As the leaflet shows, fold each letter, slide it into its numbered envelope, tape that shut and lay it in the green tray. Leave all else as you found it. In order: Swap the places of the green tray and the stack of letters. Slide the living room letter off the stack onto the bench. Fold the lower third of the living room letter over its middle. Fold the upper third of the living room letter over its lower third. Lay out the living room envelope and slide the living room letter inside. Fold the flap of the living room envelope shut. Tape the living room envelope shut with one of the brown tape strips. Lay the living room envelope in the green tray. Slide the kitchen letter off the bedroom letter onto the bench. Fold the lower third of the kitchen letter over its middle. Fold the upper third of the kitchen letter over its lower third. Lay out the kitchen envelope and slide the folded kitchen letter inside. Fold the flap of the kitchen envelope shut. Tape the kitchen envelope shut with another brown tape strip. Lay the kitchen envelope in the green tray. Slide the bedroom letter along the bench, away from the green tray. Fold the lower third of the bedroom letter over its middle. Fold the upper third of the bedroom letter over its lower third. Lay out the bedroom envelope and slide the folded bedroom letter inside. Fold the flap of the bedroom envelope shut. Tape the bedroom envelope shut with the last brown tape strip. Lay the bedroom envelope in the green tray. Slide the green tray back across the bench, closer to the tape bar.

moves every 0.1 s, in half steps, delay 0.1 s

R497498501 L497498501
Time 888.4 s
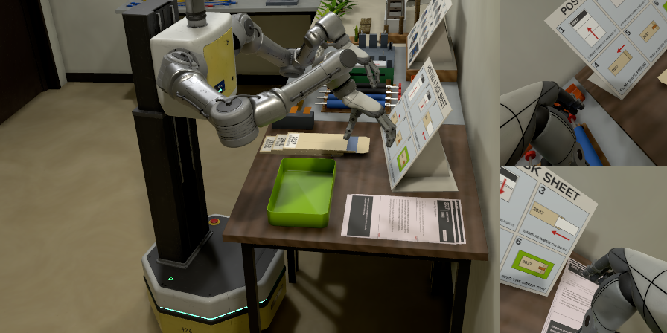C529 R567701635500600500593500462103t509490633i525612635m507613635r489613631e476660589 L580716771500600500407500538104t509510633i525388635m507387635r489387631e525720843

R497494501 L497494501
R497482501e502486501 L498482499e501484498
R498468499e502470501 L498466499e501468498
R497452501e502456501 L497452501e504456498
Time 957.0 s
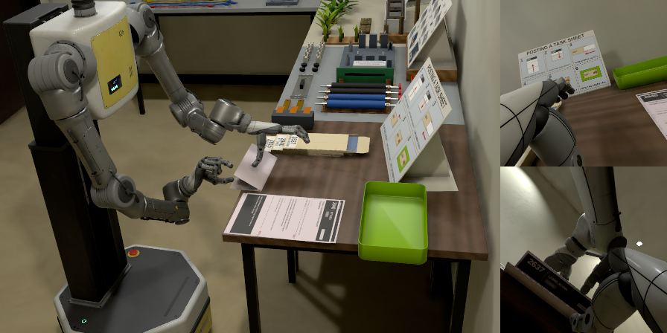C529 R462748678594501465501400500019t515526634i516575635m507547580r489543571e380730629 L506734672536587466407535491104t506540614i525357612m506357612r489357608e423726760

R480498431498466499500 L491536499
R482498432501464498500 L493528500t499511490e490502508
R482498432501464498500 L494512501
R493498444499470497500
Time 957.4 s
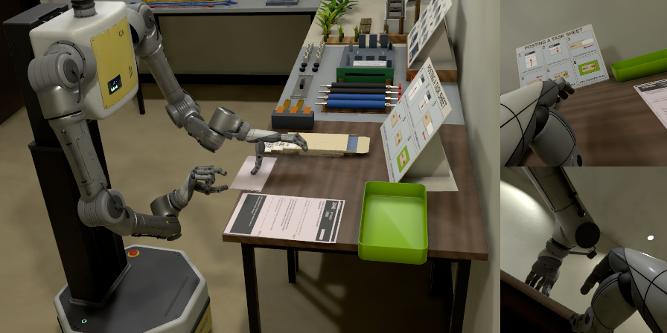C529 R458748667599501485501400500019t515526634i516575635m507547580r489543571e377728605 L505741672536587467407535491104t506540614i525357612m506357612r489357608e420727761

R510500461499480497500
R517498480501490498500
hold
R503498499
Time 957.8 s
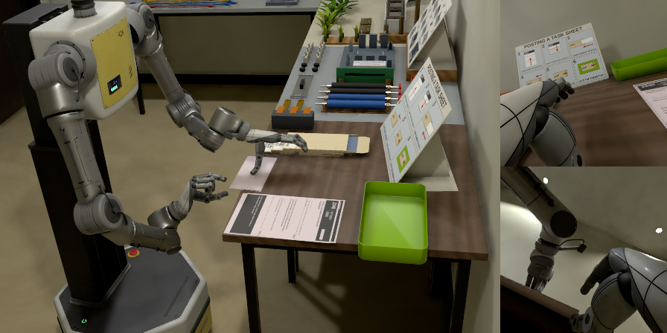C529 R458748657600500504500400500019t515526634i516575635m507547580r489543571e379723592 L505741672535588467406534491104t506540614i525357612m506357612r489357608e420727761

hold
hold
hold
R497500501 Lt499510490
R496500502
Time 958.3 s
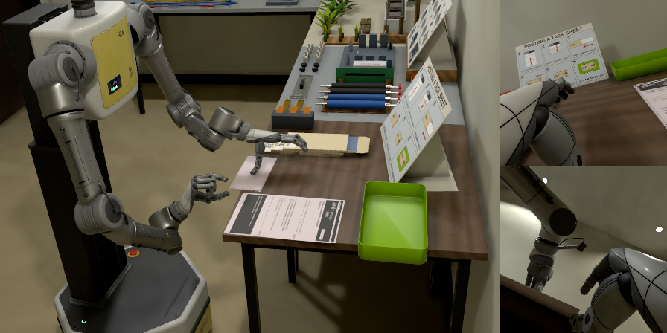C529 R459748657600500504500400500019t515526634i516575635m507547580r489543571e380723592 L505741672535588467406534491104t506540614i525357612m506357612r489357608e420727761

hold
R499498502
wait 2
R513498501498498499500t500503500i500497500
R529498502498496499500t501505500i500496500 Lt499510491
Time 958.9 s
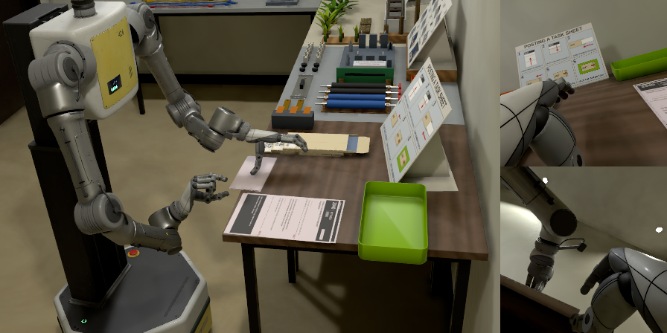C529 R459748657600500504500400500019t515526634i516575635m507547580r489543571e380723592 L505741672535588467406534491104t506540614i525357612m506357612r489357608e420727761

R538498500500496500500i500496500
R535498501t501504500i500496500
R521498501500498500500t500503500i500496500
R506498502t500503500i500496500
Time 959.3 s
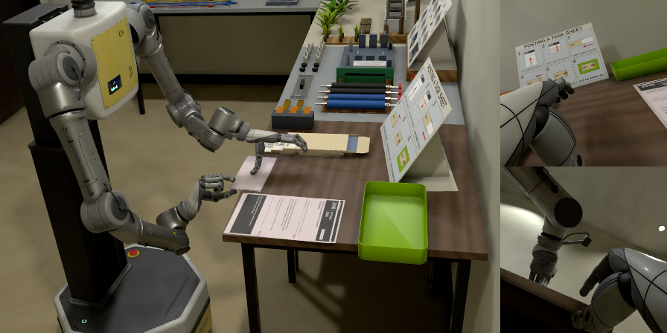C529 R466748657600500507500400500012t515531634i516571635m507547580r489543571e384722593 L505741672535588467406534491104t506540614i525357612m506357612r489357608e420727761

Rt500503500i500495500
Rt501503500i501495500
Rt501503500i501495500
Rt501503500i501495500
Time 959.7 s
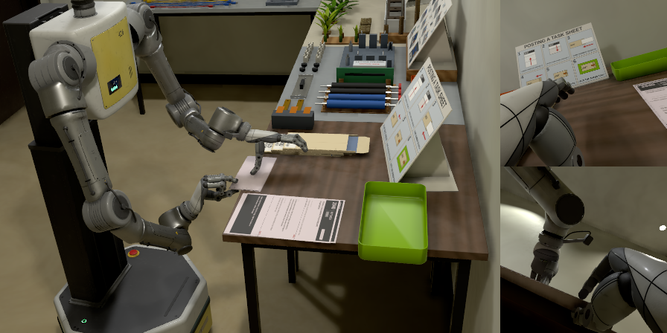C529 R467748657600500507500400500006t516534634i517566635m507547580r489543571e385722593 L505741672535588467406534491104t506540614i525357612m506357612r489357608e420727761

Rt500503500i500495500
Rt500503500i500495500
Rt500499500i500495500
Rt500501500 L499500502t499509491
